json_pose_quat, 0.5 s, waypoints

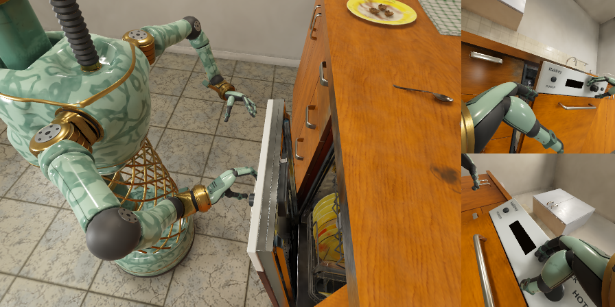R 432 -88 740, 79 29 -55, 36 51 78, 47, tips 13 9 105, 18 70 105, 4 67 105. L 358 223 681, 18 -91 -37, -89 0 -46, 81, tips 13 10 103, 18 -89 104, 3 -89 105. Camera 433 -452 1303, -9 63 -77, 98 18 3
{"right": {"position": [0.432, -0.088, 0.740], "rotation": [0.340, 0.364, 0.801, 0.334], "gripper": 0.047, "thumb": [0.013, 0.009, 0.105], "index": [0.018, 0.070, 0.105], "middle": [0.004, 0.067, 0.105]}, "left": {"position": [0.358, 0.223, 0.681], "rotation": [0.234, 0.486, -0.668, 0.512], "gripper": 0.081, "thumb": [0.013, 0.010, 0.103], "index": [0.018, -0.089, 0.104], "middle": [0.003, -0.089, 0.105]}}

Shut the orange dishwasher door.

{"right": {"position": [0.544, -0.087, 0.764], "rotation": [0.407, 0.382, 0.774, 0.300], "gripper": 0.051, "index": [0.018, 0.070, 0.106], "middle": [0.002, 0.074, 0.106]}}
